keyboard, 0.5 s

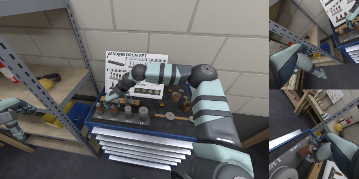R -121 458 347, -1 100 -2, -100 -1 -2, 34, tips 12 13 105, 20 60 106, 5 60 106, -8 36 47. L -318 276 155, 0 100 1, 39 1 -92, 81, tips 13 10 103, 18 -89 104, 3 -89 105, -11 -90 102. Base. Camera 548, 0 68 73, 100 0 0

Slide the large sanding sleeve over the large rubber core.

R> d50 r53 w5 q1 z21 thumb 1 -5 0 index 0 11 0 middle 1 12 -1 ring 0 -2 8
